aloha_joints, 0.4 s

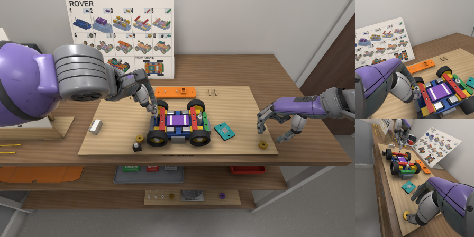R joints 114 81 -97 114 106 -45 -20, 439 -258 879, -12 12 -98, 70 71 0, 33, tips 15 23 124, 24 71 126, 6 71 125, -10 40 67. L joints 111 51 -88 126 48 -66 91, 500 68 926, 1 -34 -94, -100 -3 0, 2, tips 15 -33 124, 16 -57 126, 7 -45 65, -10 -42 57. Torso joints 379. Base. Head 0 50. Camera 179 0 1254, 64 0 -77, 0 -100 0
[1.940, 0.893, -1.529, 2.206, 0.830, -1.147, 1.594, 0.03, 0.015, -0.033, 0.124, 0.016, -0.057, 0.126, 0.007, -0.045, 0.065, -0.010, -0.042, 0.057, 1.986, 1.422, -1.691, 1.989, 1.844, -0.789, -0.347, 0.35, 0.015, 0.023, 0.124, 0.024, 0.071, 0.126, 0.006, 0.071, 0.125, -0.010, 0.040, 0.067, 0.379, 0.000, 0.000, 0.000, 0.001, 0.874]

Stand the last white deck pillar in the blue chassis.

[1.884, 0.886, -1.582, 2.184, 0.731, -1.095, 1.627, 0.00, 0.016, -0.041, 0.122, 0.017, -0.050, 0.123, 0.007, -0.045, 0.065, -0.010, -0.041, 0.058, 1.984, 1.421, -1.692, 1.988, 1.844, -0.787, -0.348, 0.35, 0.015, 0.023, 0.124, 0.024, 0.071, 0.126, 0.006, 0.071, 0.125, -0.010, 0.040, 0.067, 0.380, 0.000, 0.000, 0.000, 0.001, 0.873]
